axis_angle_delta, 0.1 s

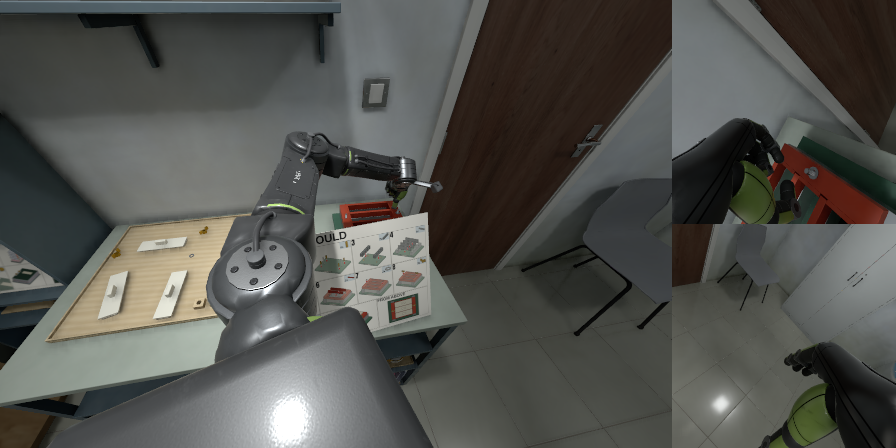R 332 -379 1210, 0 0 -100, 100 1 0, 96, tips 15 -12 123, 21 106 124, 4 106 125, -13 107 122, -28 104 102. L 524 586 921, -6 11 -99, -71 -70 -3, 11, tips 17 -28 107, 18 -66 108, 6 -43 74, -10 -40 65, -21 -40 59. Base. Head 66 43. Camera 56 76 1434, 30 67 -68, 91 -41 0

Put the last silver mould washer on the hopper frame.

right position: 0.0 0.0 0.0; rotation: -0.68 -0.73 -0.04 0.1; thumb: 0.0 0.0 0.0
left position: -3.4 2.1 2.0; rotation: -0.03 -0.06 1.00 7.0; gripper: 1.2; thumb: 0.0 0.0 0.0; middle: 0.0 0.0 0.0; ring: 0.0 -0.1 0.1; little: 0.0 0.1 0.1
